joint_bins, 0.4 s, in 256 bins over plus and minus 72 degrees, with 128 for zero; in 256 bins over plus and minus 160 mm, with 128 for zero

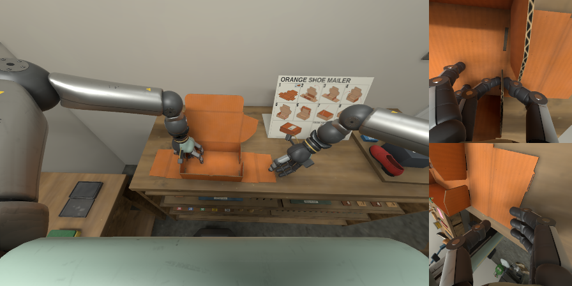R joints 92 72 -108 111 -61 28 -153, 405 -261 47, -17 56 -81, 19 -79 -59, 35, tips 0 -27 145, 23 25 147, 0 26 147, -23 26 147. L joints 100 29 -116 109 -66 -1 76, 485 126 19, 5 -1 -100, 5 100 -1, 0, tips 0 12 142, 23 -69 146, 0 -6 145, -23 -65 147. Torso joints 737. Base. Head 0 53. Camera 127 -2 596, 60 0 -80, 0 -100 0

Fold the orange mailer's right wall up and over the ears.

128 124 128 121 126 130 123 71 128 128 128 128 128 128 128 128 128 128 128 128 128 128 128 128 128 128 128 13 128 128 128 128 128 128 128 128 128 128 128 128 128 128 128 128 128 128
